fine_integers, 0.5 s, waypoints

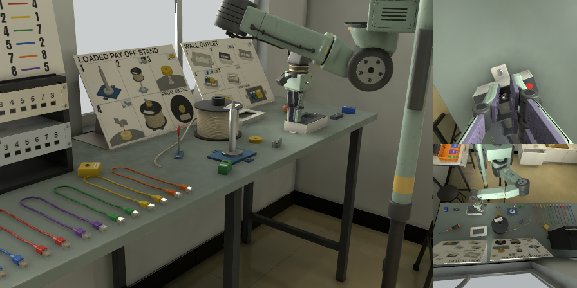R 466 -275 55, 0 0 -100, 81 -59 0, 12. Base. Camera 94 1282 464, 37 -88 -31, -92 -39 1
46595,-27541,5533,28005,14219,47,1237,0,0,0

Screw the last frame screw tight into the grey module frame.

46578,-27546,5523,28140,13951,47,0,-16,16,0
